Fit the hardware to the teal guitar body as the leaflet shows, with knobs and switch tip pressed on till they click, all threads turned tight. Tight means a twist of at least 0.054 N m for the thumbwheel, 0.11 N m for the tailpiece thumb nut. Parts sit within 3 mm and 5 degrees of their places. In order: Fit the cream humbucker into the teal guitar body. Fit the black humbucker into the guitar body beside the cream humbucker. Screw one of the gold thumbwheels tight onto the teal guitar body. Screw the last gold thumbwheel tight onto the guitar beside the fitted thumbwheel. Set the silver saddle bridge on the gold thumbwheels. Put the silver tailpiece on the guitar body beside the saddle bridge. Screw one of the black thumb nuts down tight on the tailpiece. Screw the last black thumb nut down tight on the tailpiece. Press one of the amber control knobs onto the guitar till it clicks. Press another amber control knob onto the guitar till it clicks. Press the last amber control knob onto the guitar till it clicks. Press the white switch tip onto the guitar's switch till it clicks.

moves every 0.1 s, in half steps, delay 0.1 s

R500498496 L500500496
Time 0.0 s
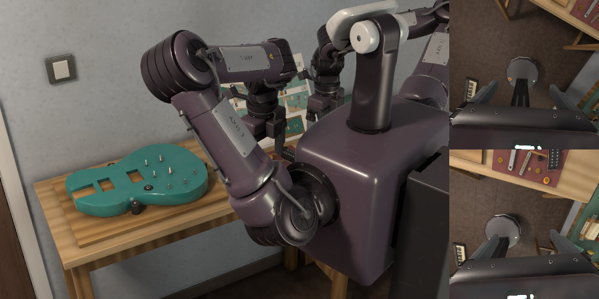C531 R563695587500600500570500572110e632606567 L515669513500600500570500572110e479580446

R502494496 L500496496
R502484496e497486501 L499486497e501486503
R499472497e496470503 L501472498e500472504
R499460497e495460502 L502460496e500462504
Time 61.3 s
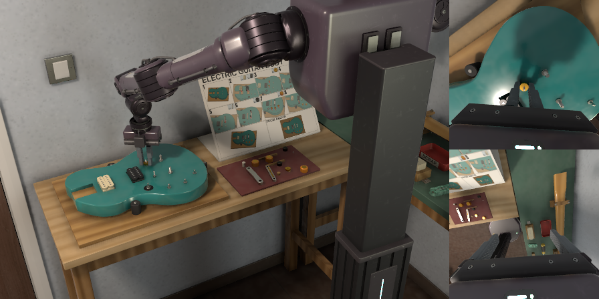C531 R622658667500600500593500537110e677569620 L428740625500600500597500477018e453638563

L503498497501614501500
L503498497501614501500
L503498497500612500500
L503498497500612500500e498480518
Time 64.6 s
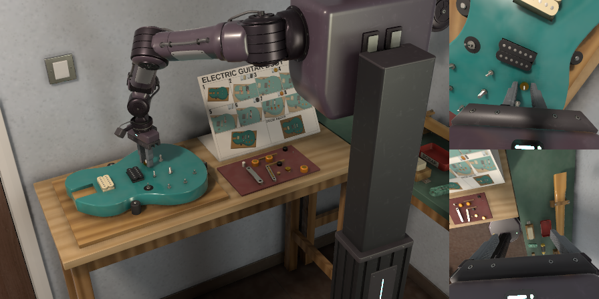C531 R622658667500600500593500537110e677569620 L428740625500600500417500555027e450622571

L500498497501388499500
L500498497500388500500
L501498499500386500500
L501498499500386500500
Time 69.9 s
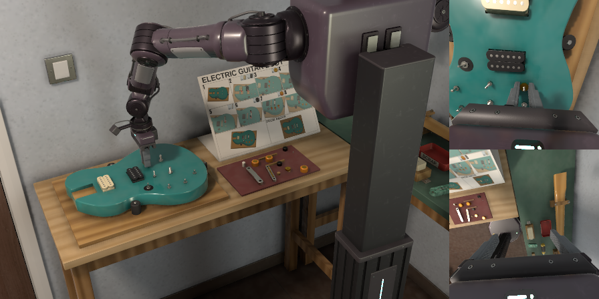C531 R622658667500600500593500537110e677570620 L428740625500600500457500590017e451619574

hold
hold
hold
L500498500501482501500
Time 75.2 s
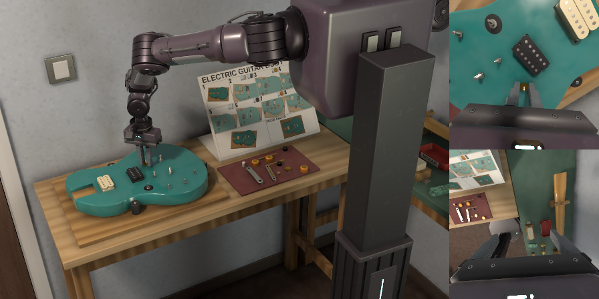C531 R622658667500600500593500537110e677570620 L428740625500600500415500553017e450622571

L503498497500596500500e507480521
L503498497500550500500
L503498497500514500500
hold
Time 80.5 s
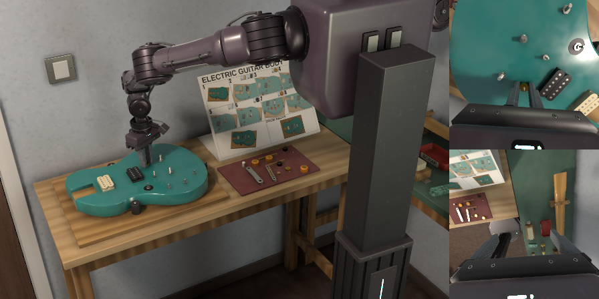C531 R622658667500600500593500537110e677569620 L428740625500600500434500425018e451629567

L501498499500616500500
L503498497500616500500
L503498497500614500500
L503498497500614500500
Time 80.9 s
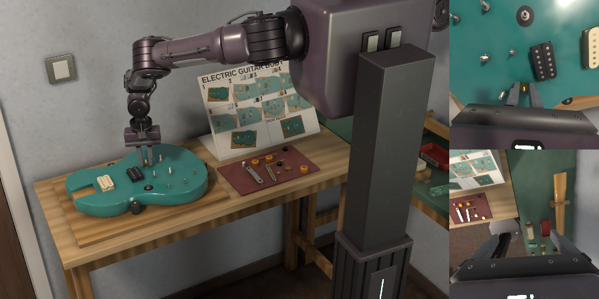C531 R622658667500600500593500537110e677569620 L428740625500600500401500513018e450624570

L504498499500614500500
L504498499500616500500e507474524
L503498497500598500500
L501498496500552500500
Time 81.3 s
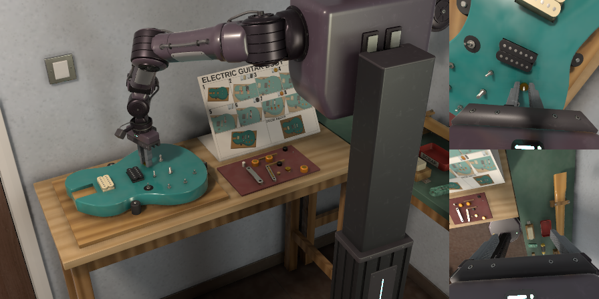C531 R622658667500600500593500537110e677569620 L428740625500600500437500577018e451620573

hold
L501498496500502500500
hold
L501498496500500500511
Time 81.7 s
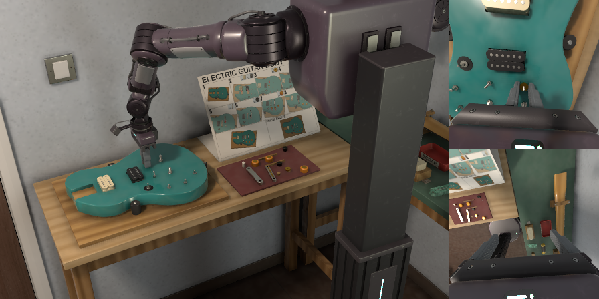C531 R622658667500600500593500537110e677569620 L428740625500600500456500590018e451619574

hold
hold
hold
hold
hold
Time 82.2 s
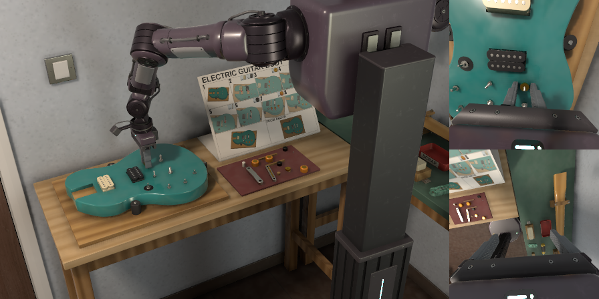C531 R622658667500600500593500537110e677569620 L428740625500600500456500590029e451619574

hold
hold
hold
L501482499
L504464499500496500500
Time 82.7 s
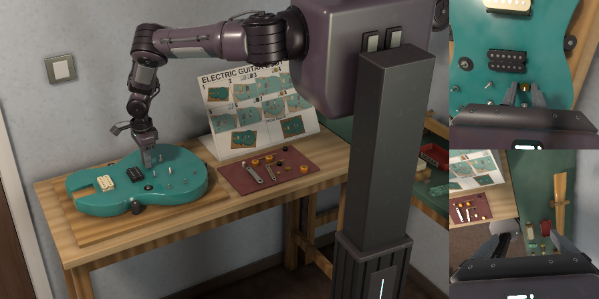C531 R622658667500600500593500537110e677569620 L428740625500600500456500590029e450618573

L525456500500476500500
L552456499500454500503
L576468501500434500500
L596482504500422500500
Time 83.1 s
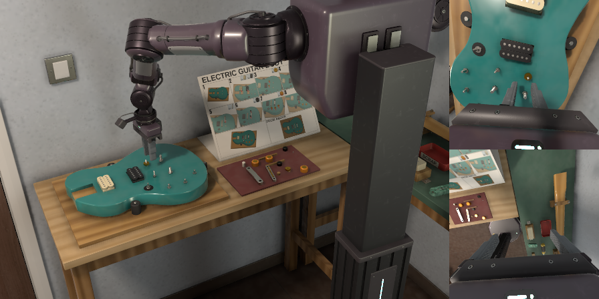C531 R622658667500600500593500537110e677569620 L435731626500600500435499576029e447614567

L607496504500420500500
L609502506500420500500
L607508504500418497500
L606510503501418499500
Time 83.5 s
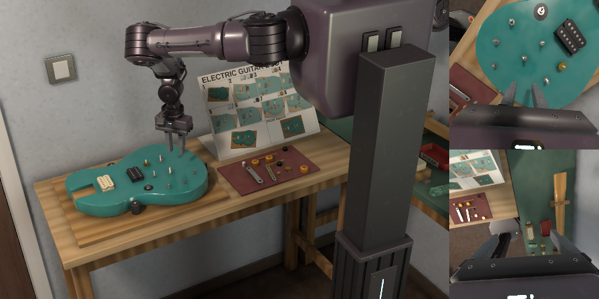C531 R622658667500600500593500537110e677569620 L456730627499600500405499532032e448617567

L606512503500418500500
L606514503500418500500
L605516504500418500500e528536540
L606516503500418500500e532538541
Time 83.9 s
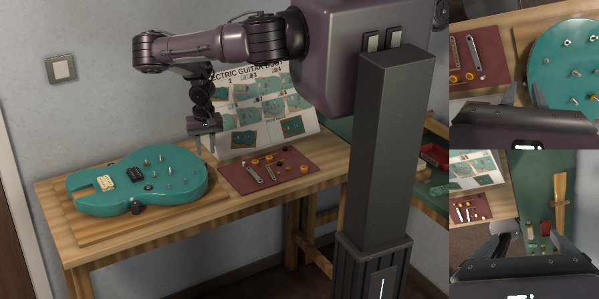C531 R622658667500600500593500537110e677569620 L482733628500600500407500464032e452626574

L605518504501418499500e538544541
L603520503501418499500
L603520503500418500500
L603522503500418500500
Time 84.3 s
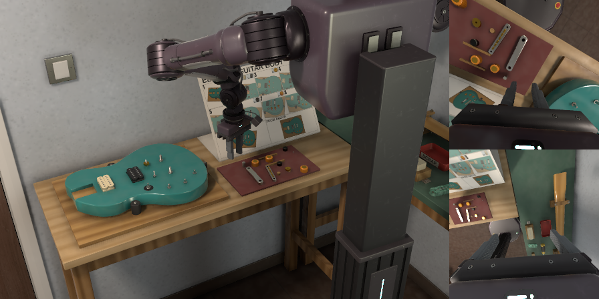C531 R622658667500600500593500537110e677570620 L506738629500600500446500416032e462636582

L602524504500418500500
L600526503501418499500
L595526503501418499500
L583526502500418500500
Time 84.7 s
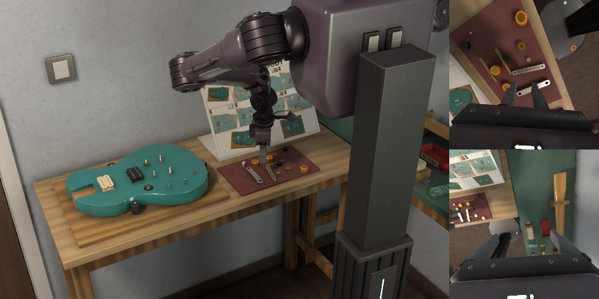C531 R622658667500600500593500537110e677569620 L528744631500600500505500400032e476649588

L565524501500418500500
L550520499501422499500
L530514499501440499500e530520499
L513510499500460500500
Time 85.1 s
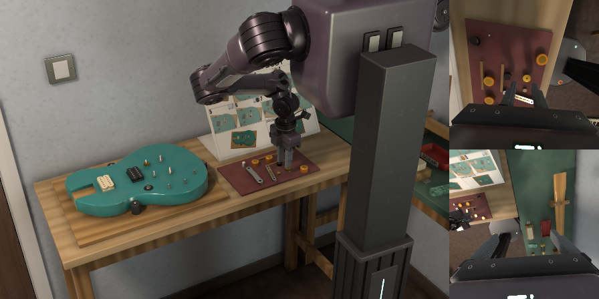C531 R622658667500600500593500537110e677569620 L541748631500600500556500417032e485656588

L504506499500480500500
hold
hold
hold
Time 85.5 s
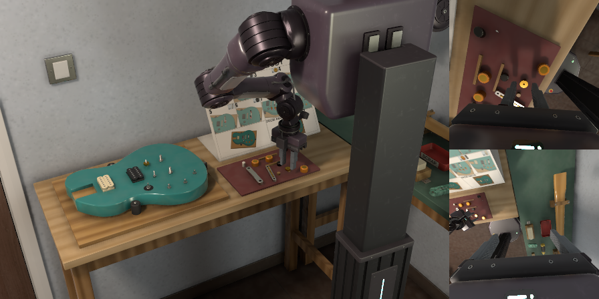C531 R622658667500600500593500537110e677569620 L543750632500600500570500429032e487657588

hold
hold
L494498497
hold
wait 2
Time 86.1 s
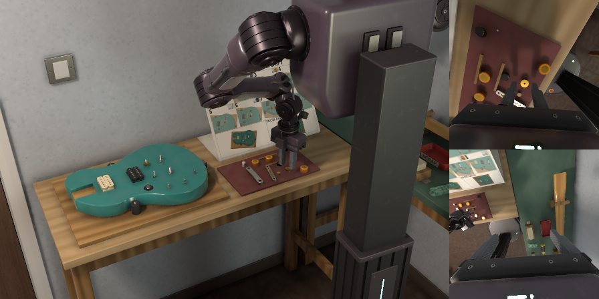C531 R622658667500600500593500537110e677569620 L543750632500600500570500429032e486657588

L501510499
L504520499
L503516497
L499508499
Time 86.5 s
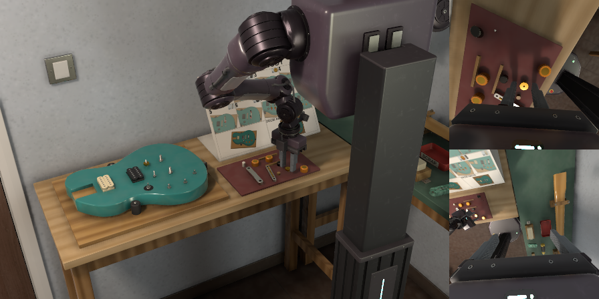C531 R622658667500600500593500537110e677569620 L543753632500600500570500429032e488658588

hold
hold
L499498496500500500468
hold
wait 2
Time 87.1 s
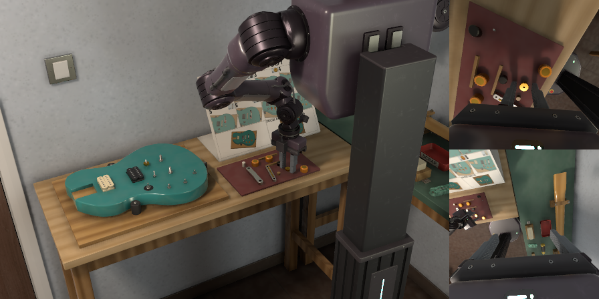C531 R622658667500600500593500537110e677569620 L543753632500600500570500429032e488658588

hold
hold
hold
hold
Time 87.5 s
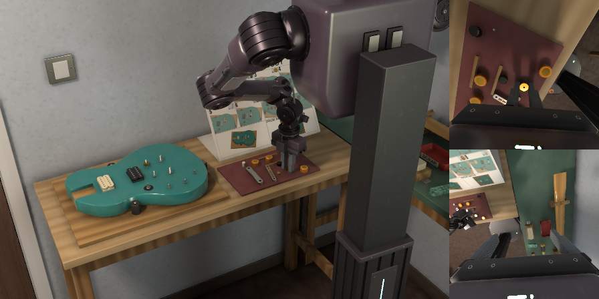C531 R622658667500600500593500537110e677569620 L543753632500600500570500429018e488658588

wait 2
L499482499
L492468497501498499500
L466466491500490500500
L438468485500482500500
